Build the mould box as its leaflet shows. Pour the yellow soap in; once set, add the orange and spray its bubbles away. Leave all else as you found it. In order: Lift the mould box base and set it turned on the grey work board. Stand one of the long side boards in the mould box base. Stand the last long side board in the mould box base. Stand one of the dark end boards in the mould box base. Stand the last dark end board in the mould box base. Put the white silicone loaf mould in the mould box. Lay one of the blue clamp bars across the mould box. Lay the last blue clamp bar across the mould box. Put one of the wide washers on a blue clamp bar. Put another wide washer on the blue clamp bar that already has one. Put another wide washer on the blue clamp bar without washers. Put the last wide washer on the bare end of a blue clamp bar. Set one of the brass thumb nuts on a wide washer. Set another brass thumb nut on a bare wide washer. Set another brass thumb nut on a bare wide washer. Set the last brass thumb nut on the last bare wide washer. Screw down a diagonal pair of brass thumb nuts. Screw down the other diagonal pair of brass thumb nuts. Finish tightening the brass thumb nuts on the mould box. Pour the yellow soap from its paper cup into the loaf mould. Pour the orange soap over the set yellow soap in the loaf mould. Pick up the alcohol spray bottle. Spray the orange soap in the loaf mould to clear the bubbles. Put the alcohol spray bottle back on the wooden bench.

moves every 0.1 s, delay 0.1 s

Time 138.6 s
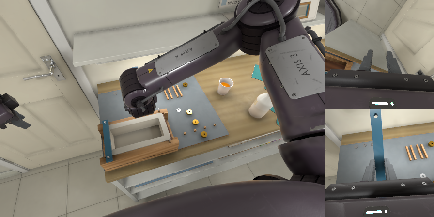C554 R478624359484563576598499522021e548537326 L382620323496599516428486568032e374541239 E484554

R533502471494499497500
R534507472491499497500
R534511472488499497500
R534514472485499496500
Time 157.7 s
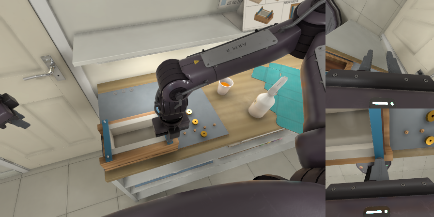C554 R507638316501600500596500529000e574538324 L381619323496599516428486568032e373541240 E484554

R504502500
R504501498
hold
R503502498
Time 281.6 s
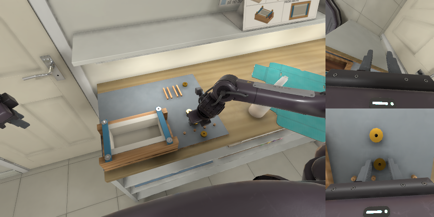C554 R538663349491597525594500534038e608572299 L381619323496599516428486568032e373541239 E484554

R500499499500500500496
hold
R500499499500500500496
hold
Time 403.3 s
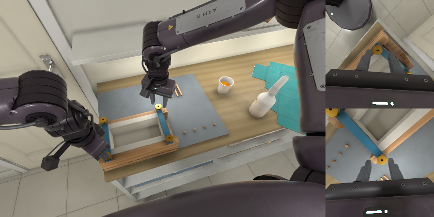C554 R497630350500600500405500531040e555521321 L450627298501600503415499552039e388532266 E484554

R500499501501495500500 L504503500498472500500e504505507
R501499499 L504503499499475500500e504505506
R501499498500500500500 L503502499499481500500
L502501499499487500500
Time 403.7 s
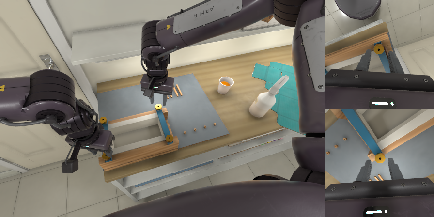C554 R496629351500600500402500520040e554520320 L452629299500600501401500511039e390534269 E484554

hold
hold
hold
R500505499 L500505499
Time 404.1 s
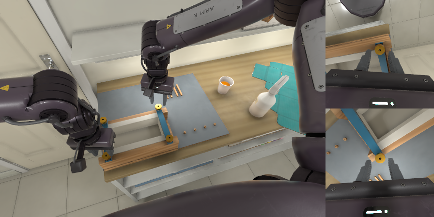C554 R496629351500600500402500520040e554520320 L452629299500600500400500500039e390535269 E484554

R500511500 L500511499
R500513500 L500514500
R501513499 L500513500
R501511499 L501510499
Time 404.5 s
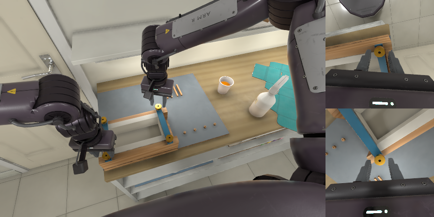C554 R496633352500600500402500520040e553523321 L452633299500600500400500500039e390537271 E484554

R501508499 L501508498
R501504499 L500505499
hold
hold
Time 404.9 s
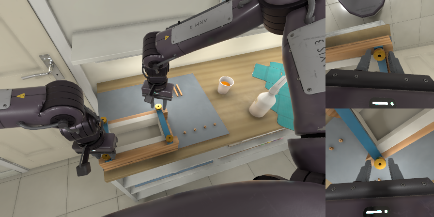C554 R496637352500600500402500520040e552525322 L452637299500600500400500500039e390539271 E484554

R500499499500500500461 L501499499500499500461
hold
hold
hold
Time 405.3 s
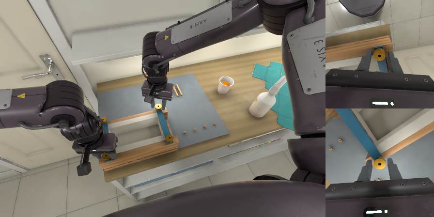C554 R496637352500600500402500521029e552525322 L452637299500600500400500499030e390539271 E484554

hold
hold
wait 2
R501500498500522500500 L500499499500522500500e504493502
R501500498500545500500 L500499499501544500500
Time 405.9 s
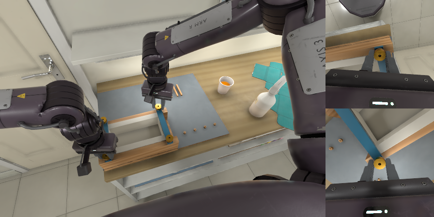C554 R496637352500600500403500525027e552525322 L452637299500600500400500504025e390539271 E484554

R501500499500552500500 L500499499501552500500
R500500499500552500500 L500499499500552500500
R500500499500553500500 L500499499500552501500e505491503
R500500499500553500500 L500499499500552501500
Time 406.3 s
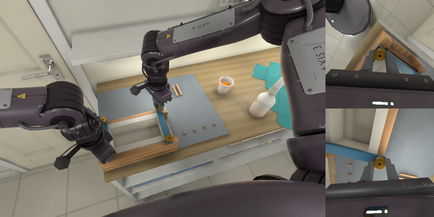C554 R496637352500600500450500586027e556531324 L452637299501600500432500573025e391536272 E484554

R500500499500553500500 L500499499501552500500e505490501
R500500499500553500500 L500500499501552500500
R500500499500553500500 L500500499501551500500
R500500500500552500500 L499500499501551500500e505490501
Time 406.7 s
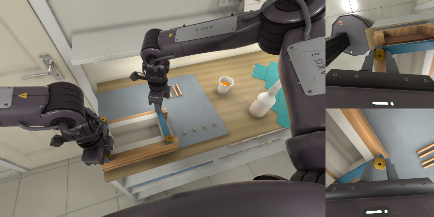C554 R496637351500600500528500596027e559537326 L452637299500600500504500600025e393532272 E484554

R500500500500552500500 L500500499501552500500
R500500500500553499500e500507501 L500500500500552500500
R500500500500553499500e497499500 L500500500500552500500
R500500500500553500500 L500500500500552500500
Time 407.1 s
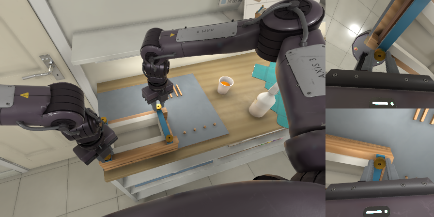C554 R496637352500600500589500547027e561542327 L452637299500600499574500567025e396528273 E484554

R500500500500553500500e497500500 L500500500500552500500e507489502
R501500500500553499500e496498500 L500500500500552500500e503494501
R501500500500553499500e496498500 L500500500500551499500e499501500
R501500500500553500500 L500500500500551499500
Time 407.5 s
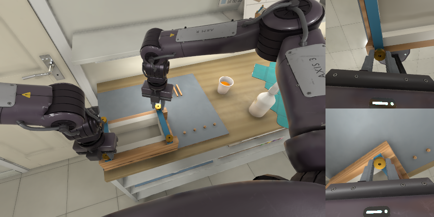C554 R496637352500600500595500468027e560542327 L452638299500600499600500495025e398524274 E484554

R501500500500553500500e497501500 L500500500500552499500e500500500
R501500500500553500500 L500500500500552500500e498503500
R501500500500552500500e496498500 L500500500500552500500
R502500500500552500500 L500500500500552499500e499502500
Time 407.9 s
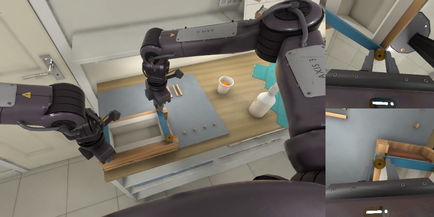C554 R496637352500600500542500409027e561542327 L452637299500600500567500425025e398524274 E484554

R502500500500553500500e497498500 L500500500500552500500
R502500499500553500500 L500500499500551500500
R502500499500553500500e497499500 L500500499500551500500e498503500
R502500499500553500500 L500500499500552500500
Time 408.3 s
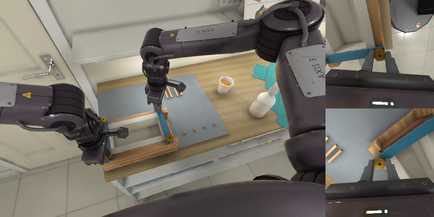C554 R496637352500600500464500407027e561542326 L452638299500600500494500400025e399522273 E484554

R502500499500553500500e499500500 L500500499500552500500
R502500499500553500500e497499500 L500500499500552500500
R502500499500553500500 L500500499500552500500
R501500499500549500511 L500500499500548500513e511488502
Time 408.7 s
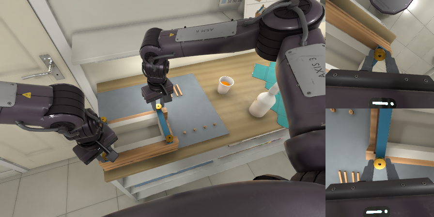C554 R496637352500600500407500462027e560542326 L452637299500600500424500435025e401521273 E484554

R501500499500530500500 L500500499500530500500
R501500499500510500500
hold
hold
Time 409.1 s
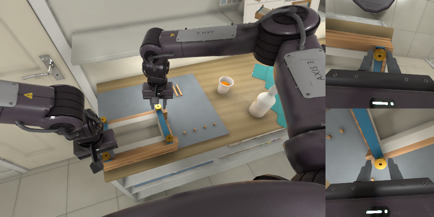C554 R496638352501600500400501498038e561545326 L452638299500600500406500466037e403517273 E484554

hold
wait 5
L501500499
hold
L501499500
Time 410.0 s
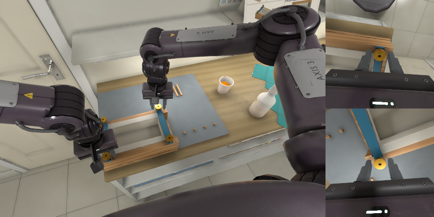C554 R496638352500600500400500498038e561545326 L452638299500600500406500465038e403517273 E484554

hold
hold
R500500498500479500500 L500500498500481500500
R500500498500459500500e496490499 L500500498500461500500
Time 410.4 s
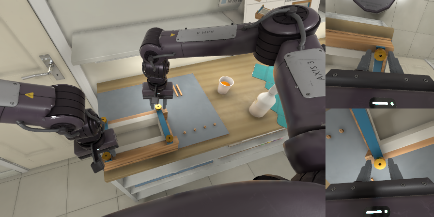C554 R496638352500600500400500498038e561545326 L452638299500600500406500465038e404517274 E484554

R500499499500452500500 L500499499500454500500e494509501
R500498499500451500500 L500499499500453500500e489517501
R501499499500451500500 L500499499500453501500
R501500499500451500500 L500500498500453500500
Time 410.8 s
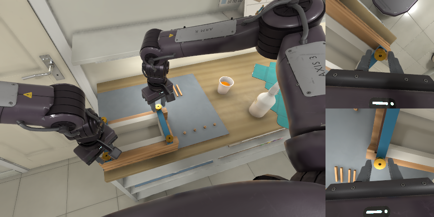C554 R496638352500600500424500435038e559540326 L452638299500600500446500416038e399523273 E484554

R500499499500451500500 L501500499501454500500
R501499498500451500500 L501500499500454500500
R501499499500451500500e491489498 L500499499500454500500
R501499499500451500500 L500499499500453500500
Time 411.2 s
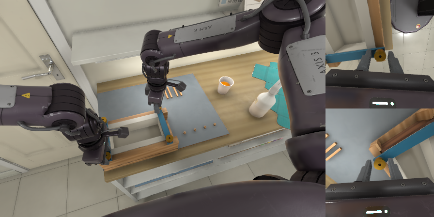C554 R496638351500600500489500401038e558536325 L452638299500600500515499401038e396528273 E484554

R500499499500451500500 L500500499500453500500
R500500499500452500500e494496499 L501500499500454501500
R501500499500452500500e497500500 L501500499500454501500
R501499499500451500500e497500500 L501499499500454500500
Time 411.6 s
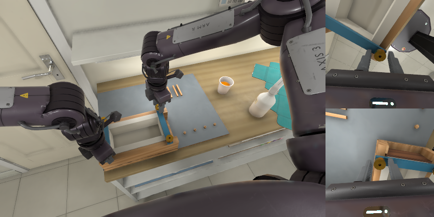C554 R496638352500600500559500419038e556531324 L452638299500600499576499435038e394533273 E484554

R501499499500451500500e499504501 L501499499500453500500
R500499499500451500500 L500499499500453500500
R500499499500451500500e498502501 L500500499500454500500e500501500
R500499499500451500500 L500500499500454500500
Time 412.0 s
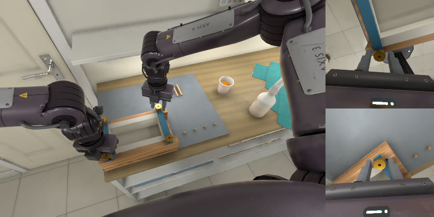C554 R496638352501600500598499481038e555531324 L452638299501600499600499500038e392536272 E484554

R501500499500451500500e499503501 L501499499500453501500
R500499499500451500500 L501499499500453501500
R501499499500451500500e498502500 L501499499500454500500e498506500
R500499499500455500500 L500500499500457500500
